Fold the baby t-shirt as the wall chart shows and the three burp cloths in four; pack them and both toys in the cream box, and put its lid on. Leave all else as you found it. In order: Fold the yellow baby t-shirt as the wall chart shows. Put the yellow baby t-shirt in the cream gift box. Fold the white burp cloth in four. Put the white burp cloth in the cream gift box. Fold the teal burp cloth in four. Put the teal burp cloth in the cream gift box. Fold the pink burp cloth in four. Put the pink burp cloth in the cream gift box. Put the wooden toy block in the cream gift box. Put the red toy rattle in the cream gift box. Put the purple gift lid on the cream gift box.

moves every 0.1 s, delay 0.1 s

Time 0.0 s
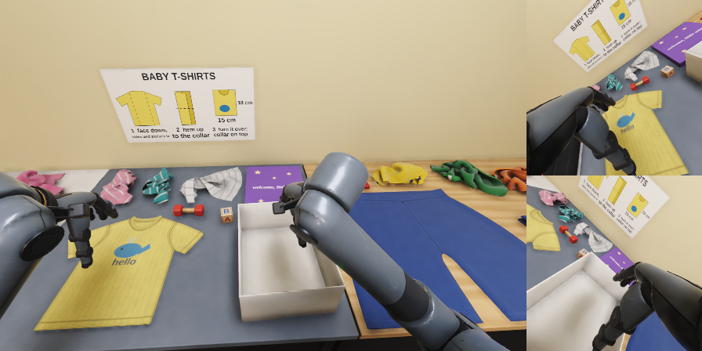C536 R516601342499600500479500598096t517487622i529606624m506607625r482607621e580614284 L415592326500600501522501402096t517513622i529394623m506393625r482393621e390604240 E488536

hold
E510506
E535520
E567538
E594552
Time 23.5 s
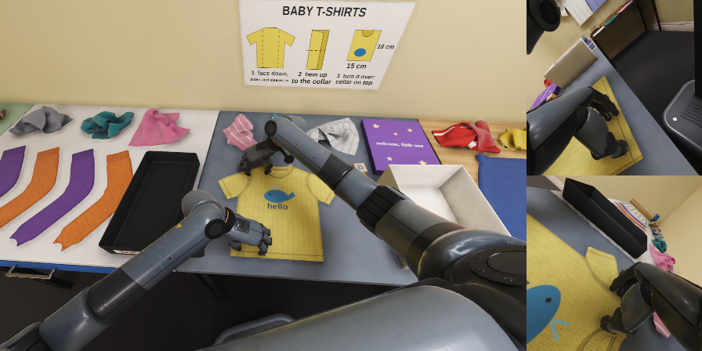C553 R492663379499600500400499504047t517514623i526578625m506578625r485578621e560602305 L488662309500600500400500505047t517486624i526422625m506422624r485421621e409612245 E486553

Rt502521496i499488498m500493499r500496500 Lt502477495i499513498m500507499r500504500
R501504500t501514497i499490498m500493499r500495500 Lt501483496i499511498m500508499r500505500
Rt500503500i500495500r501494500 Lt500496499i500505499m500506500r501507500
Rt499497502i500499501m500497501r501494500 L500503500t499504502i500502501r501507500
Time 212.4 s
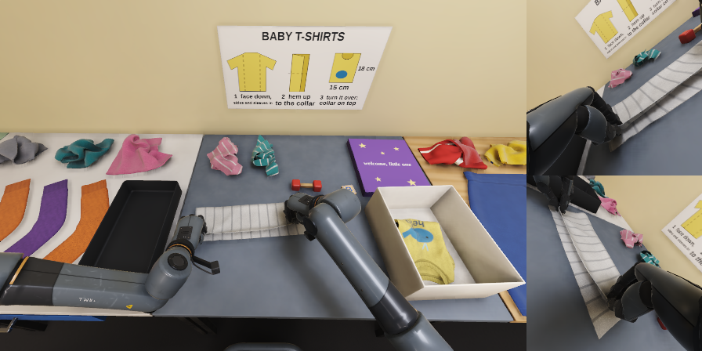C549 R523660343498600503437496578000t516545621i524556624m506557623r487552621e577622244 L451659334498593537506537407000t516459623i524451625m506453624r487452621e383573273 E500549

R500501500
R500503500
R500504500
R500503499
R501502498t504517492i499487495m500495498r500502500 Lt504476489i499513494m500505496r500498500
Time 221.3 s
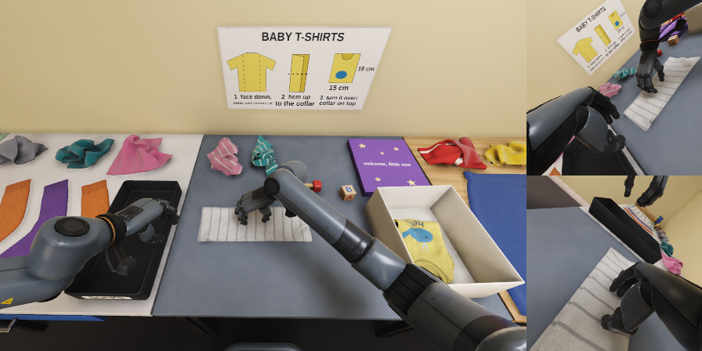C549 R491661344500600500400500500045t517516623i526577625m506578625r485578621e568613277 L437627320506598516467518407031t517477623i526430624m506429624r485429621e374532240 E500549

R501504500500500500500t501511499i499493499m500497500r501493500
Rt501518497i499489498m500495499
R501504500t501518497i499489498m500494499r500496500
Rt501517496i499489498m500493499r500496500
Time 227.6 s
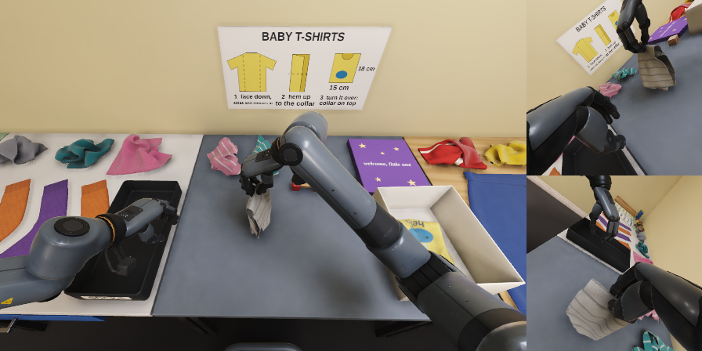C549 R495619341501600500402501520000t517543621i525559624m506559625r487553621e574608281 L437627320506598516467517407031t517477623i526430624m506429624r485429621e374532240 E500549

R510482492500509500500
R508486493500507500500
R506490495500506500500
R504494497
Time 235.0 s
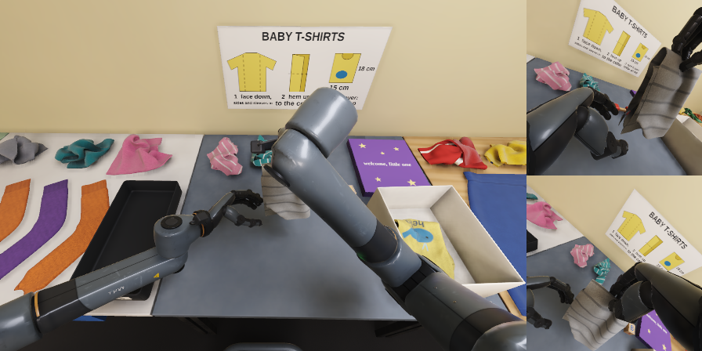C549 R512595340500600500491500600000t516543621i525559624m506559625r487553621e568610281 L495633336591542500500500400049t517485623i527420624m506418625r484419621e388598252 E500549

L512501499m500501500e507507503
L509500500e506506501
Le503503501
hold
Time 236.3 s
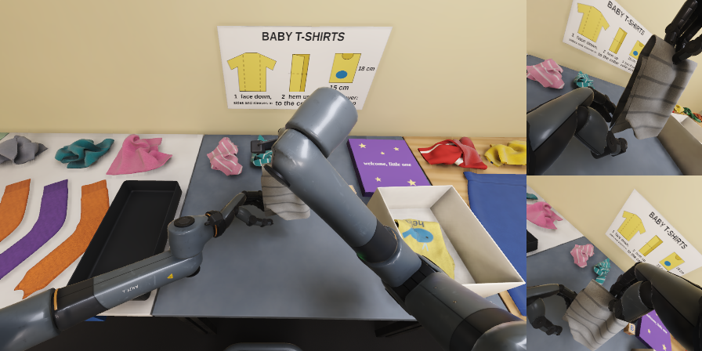C549 R512595340500600500491500600000t516544621i525559624m506559625r487553621e568610281 L501634336591542500500500400041t517482623i526424624m506425625r485425621e391600255 E500549

Li500504500m500505500r500506500
Lt500496500i500504500m500505500r500506500
Lt500496500i500504500m500505500r501506500
Lt500496500i500504500m500505500r501506500
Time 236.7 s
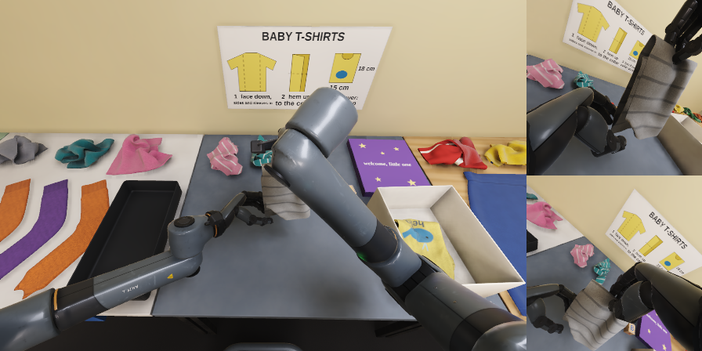C549 R512595340500600500491500600000t516544621i525559624m506559625r487553621e568610281 L501634336591542500500500400031t517478623i526429624m506431625r486432621e391600254 E500549

Lt500496500i500504500m500505500r501506500
Lt500496500i500504500m500505500r501506500
Lt500496500i500504500m500505500r501506500
Lt500496500i500504500m500505500r501506500
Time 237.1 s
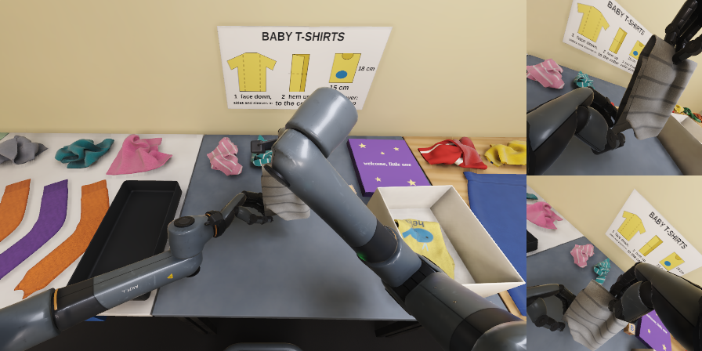C549 R512595340500600500491500600000t516544621i525559624m506559625r487553621e568610281 L501634336591542500500500400020t517473624i525435624m506438625r486440621e391600254 E500549

Lt500496500i500504500m500505500r501506500
Lt500495500i500504500m500506500r501506499
Lt500495500i500504500m500506500r501506499
Lt500495500i500504500m500506500r501506500
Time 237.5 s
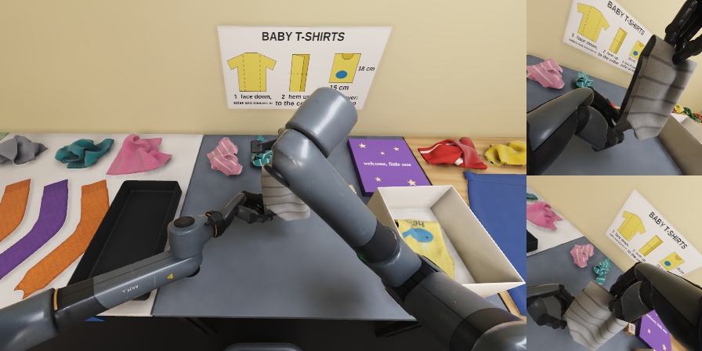C549 R512595340500600500491500600000t516544621i525559624m506559625r487553621e568610281 L501634336591542500500500400008t517467624i525440624m506445625r487448621e391600254 E500549

Lt500495500i500504500m500506500
Lt500495500i500504500m500506499
Lt500495500i500505500
Lt500493500i499505500m500503499
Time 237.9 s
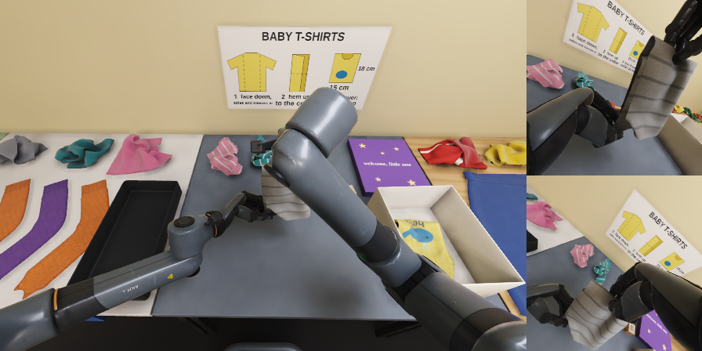C549 R512595340500600500491500600000t516543621i525559624m506559625r487553621e568610281 L501634336591542500500500400001t517464624i524443625m506450625r487452621e391600254 E500549

Lt500497499i499506499
Li499508499
Lt501489497i500506498m500504498
Lt502475492i499511495m500507496
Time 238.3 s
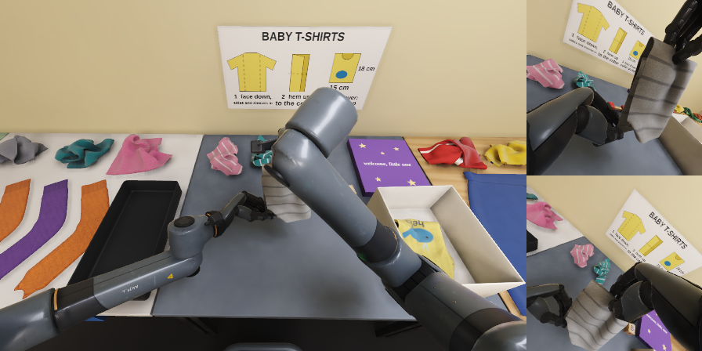C549 R512595340500600500491500600000t516543621i525559624m506559625r487553621e568610281 L501634336591542500500500400000t517465625i524447625m506450626r487452621e391600254 E500549

Lt504464485i499517492m500511494
Lt505461481i498520490m500513493
hold
hold
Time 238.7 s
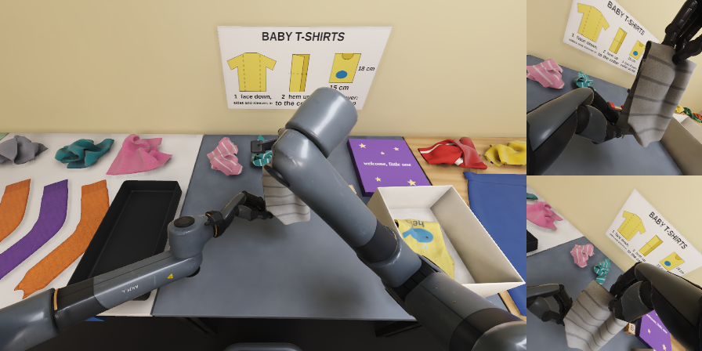C549 R512595340500600500491500600000t516543621i525559624m506559625r487553621e568610281 L501634336591542500500500400000t515460624i524447625m506449626r487452621e391600255 E500549

hold
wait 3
R500500498 L500500502
R500501497 L499499505
R500502496 L499499509
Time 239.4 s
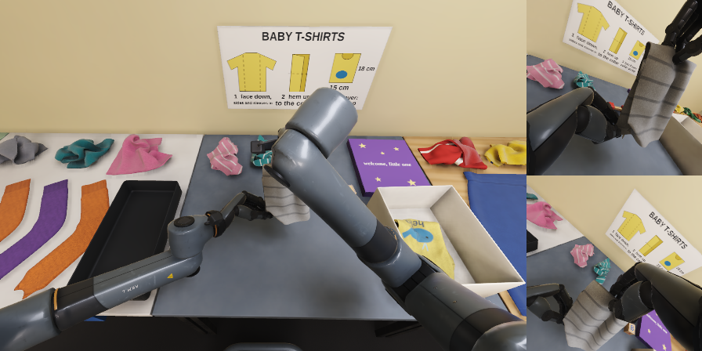C549 R512595340500600500491500600000t516543621i525559624m506559625r487553621e568610281 L501634336591542500500500400000t515460624i524447625m506449626r487452621e391600255 E500549

R500502495 L499499512
R500503493 L499498514
R500503492 L498497516
R500504491 L498497517
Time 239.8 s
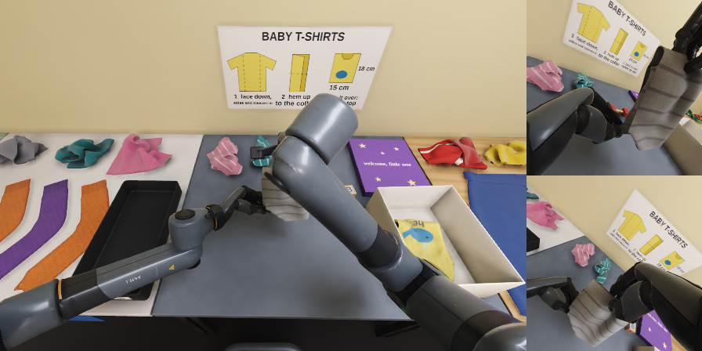C549 R512596337500600500491500600000t516544621i525559624m506559625r487553621e569611280 L500633341591542500500500400000t515460624i524447625m506449626r487452621e392599258 E500549

R499504492 L499497516501500500500
R499503493 L499498515
R500502494 L499497513
R500502495 L499498510
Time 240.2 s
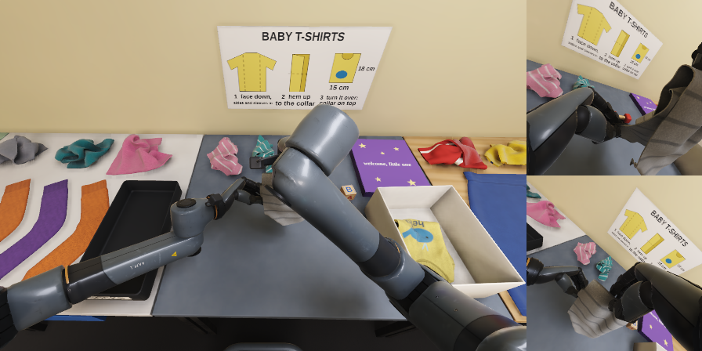C549 R512597334500600500491500600000t516544621i525559624m506559625r487553621e569612277 L500632348591542500500501400000t515460624i524447625m506449626r487452621e393598263 E500549

R500502496 L499499507
hold
hold
hold
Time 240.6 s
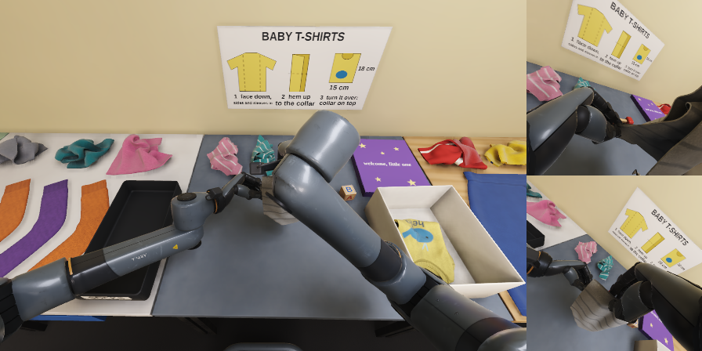C549 R512598333500600500491500600000t516543621i525559624m506559625r487553621e570613276 L499631351591542500500500400000t515460624i524447625m506449626r487452621e393597266 E500549

hold
hold
R499499500e504497503
hold
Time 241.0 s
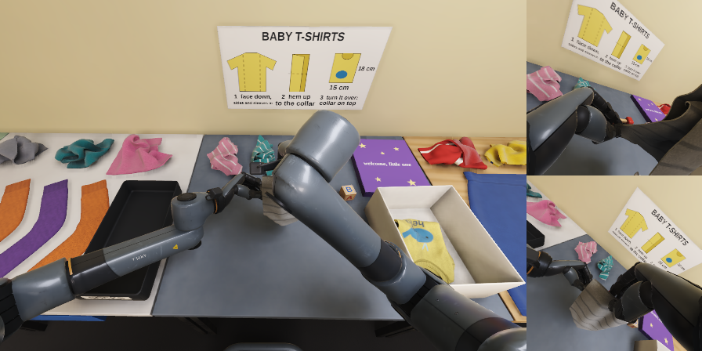C549 R512598333500600500491500600000t516543621i525559624m506559625r487553621e570613276 L499631351591542500500501400000t515460624i524447625m506449626r487452621e393598265 E500549

hold
hold
hold
hold
hold
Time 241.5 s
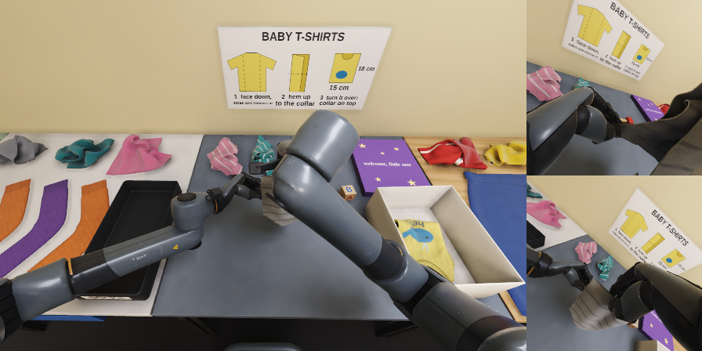C549 R511598333500600500491500600000t516543621i525559624m506559625r487553621e571612277 L499631351591542500500501400000t515460624i524447625m506449626r487452621e393598265 E500549

hold
hold
L501497499
L501495498
L502492496
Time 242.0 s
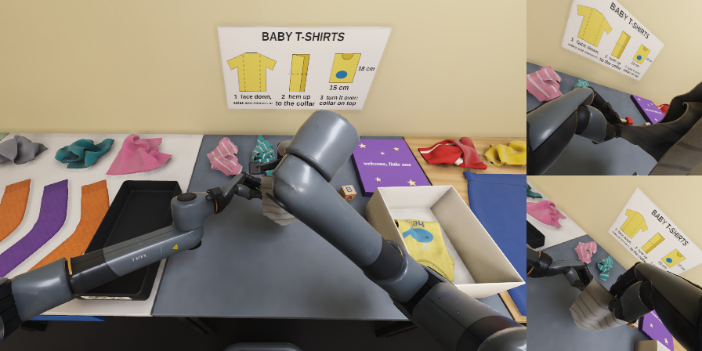C549 R511598333500600500491500600000t516543621i525559624m506559625r487553621e571612277 L500631351591542500500501400000t515460624i524447625m506449626r487452621e393597266 E500549

L503490495
L503488493
L504488491
L504489490
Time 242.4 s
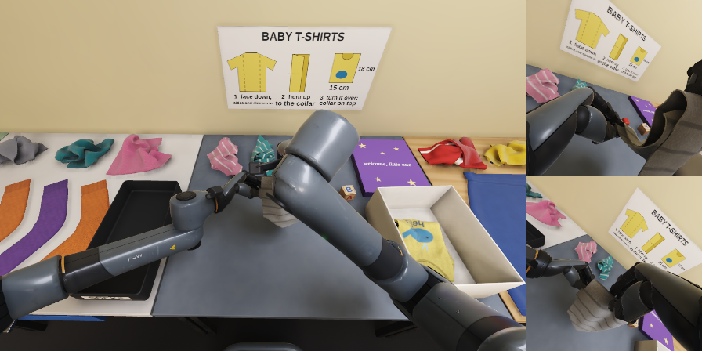C549 R511598333500600500491500600000t516543621i525559624m506559625r487553621e571612277 L501626348591542500500501400000t515460624i524447625m506449626r487452621e391595266 E500549

L504491490499500500500
L503493490
L503495489
L504497487
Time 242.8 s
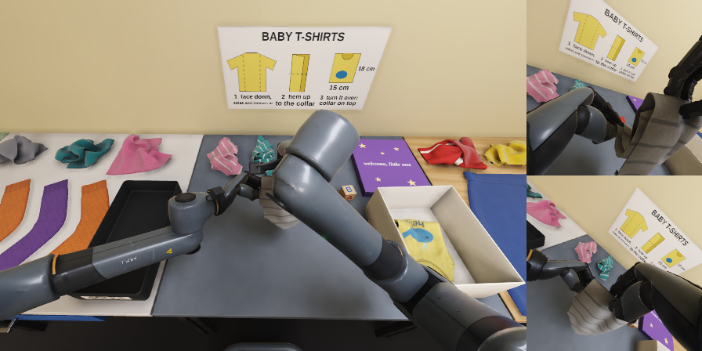C549 R511598333500600500491500600000t516544621i525559624m506559625r487553621e571612277 L502623344591542500500500400000t515460624i524447625m506449626r487452621e389592266 E500549

L505498485
L504499484
L503499484
L502499486
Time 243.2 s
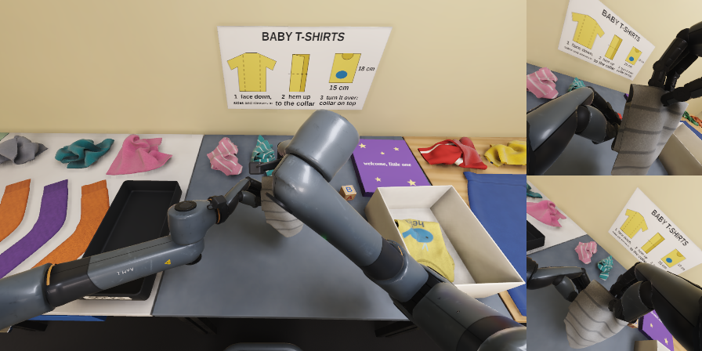C549 R511598333500600500491500600000t516544621i525559624m506559625r487553621e571612277 L504622338591542500500500400000t515460624i524447625m506449626r487452621e388593263 E500549

L502500489e498500496
L501505492
L500510494
L500514494
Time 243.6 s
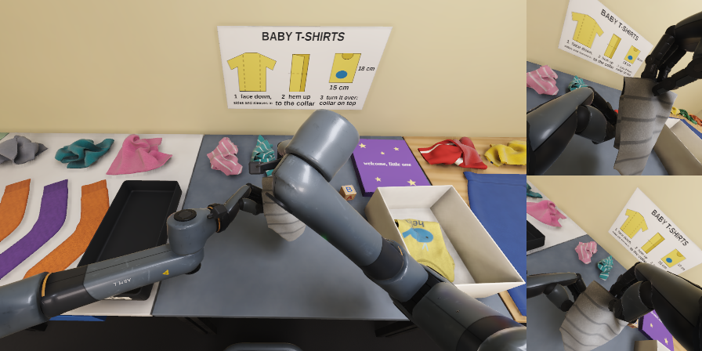C549 R511598333500600500491500600000t516543621i525559624m506559625r487553621e571612277 L505623333591542500500500400000t515460624i524447625m506449626r487452621e388594260 E500549

L500515494
L500514494
L499514494
L498513493
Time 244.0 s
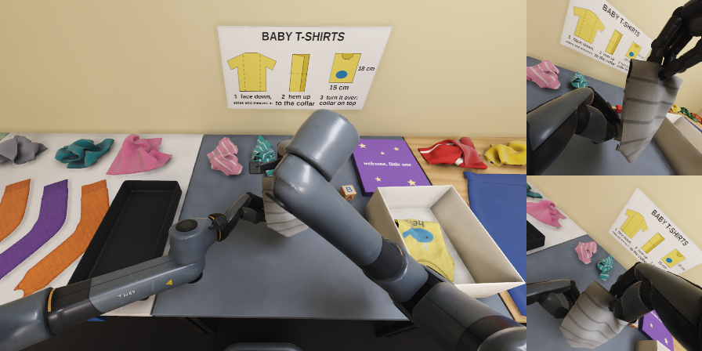C549 R511598333500600500491500600000t516543621i525559624m506559625r487553621e571612277 L504630331591542500500500400000t515460624i524447625m506449626r487452621e390599255 E500549

L496512494
L495511495
L495509496
L496506497
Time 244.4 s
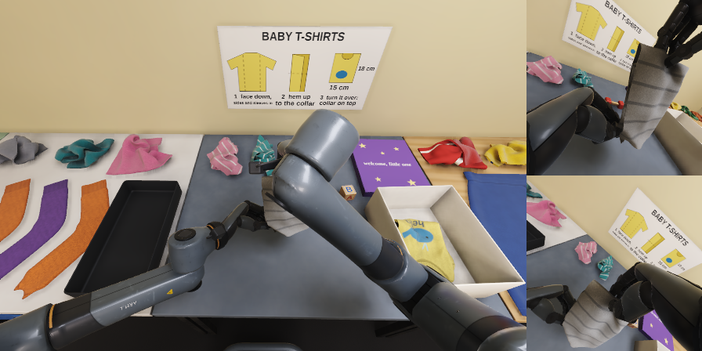C549 R511598333500600500491500600000t516543621i525559624m506559625r487553621e571612277 L503635328591542500500500400000t515460624i524447625m506449626r487452621e391602250 E500549

L497505498
hold
hold
hold
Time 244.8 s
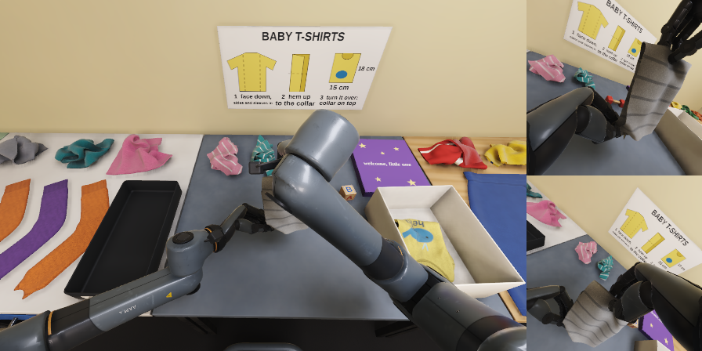C549 R511598333500600500491500600000t516543621i525559624m506559625r487553621e571612277 L502637328591542500500500400000t515460624i524447625m506449626r487452621e391603247 E500549

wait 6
Lt506469485i499516492m500510494r500498500
Lt504489494i500501497m500496498r499493500
Lt502513499i502482501m500485499r498474502
Lt502522500i502480500m500475501r498475500
Lt501524501i502481500m500480499r498482499
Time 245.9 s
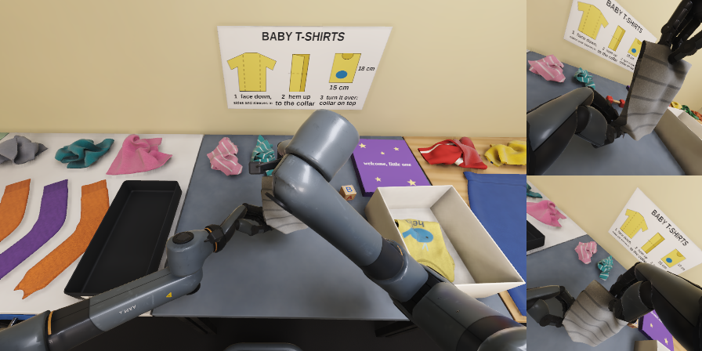C549 R511598333500600500491500600000t516543621i525559624m506559625r487553621e571612277 L502637328591542500500500400010t517464623i525437625m506439625r486435623e391603247 E500549

Lt500513501i501492500m500490499r499494498
Lt500504500i500498500m500499499
hold
hold
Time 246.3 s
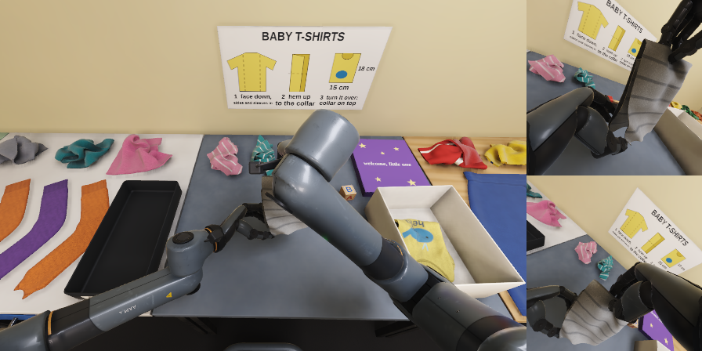C549 R511598333500600500491500600000t516543621i525559624m506559625r487553621e571612277 L502637328591542500500500400041t517482624i526425625m506425625r485425621e391603247 E500549

hold
hold
hold
hold
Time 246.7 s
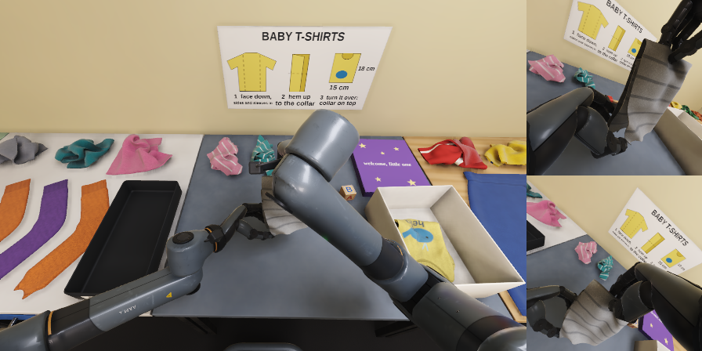C549 R511598333500600500491500600000t516543621i525559624m506559625r487553621e571612277 L502637328591542500500500400040t517482624i526425625m506425625r485425621e391603247 E500549

hold
L496500500
L492500500
L487500500
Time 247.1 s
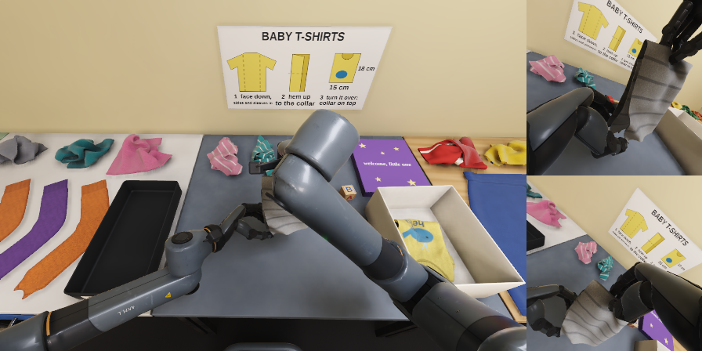C549 R511598333500600500491500600000t516543621i525559624m506559625r487553621e571612277 L501637328591542500500500400040t517482624i526425625m506425625r485425621e391603247 E500549

L483500500
L480499500501499500500
L478499500t500499500i500501500m500501500r500501500
L477499500500500502500
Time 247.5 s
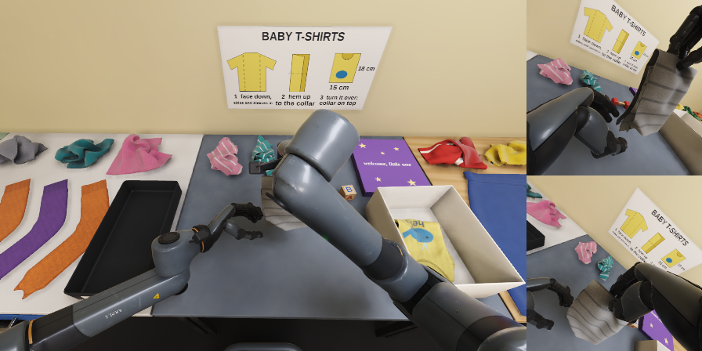C549 R511598333500600500491500600000t516543621i525559624m506559625r487553621e571612277 L493636328590543501501500400040t517482624i526425625m506425625r485425621e389601242 E500549

L477497501500500504500
L478495502500500504500t500495500i500502500m500501500
L478495503500500504500t500498500m500501500r500501500
L478493504500500505500t500496500i500503500m500502500
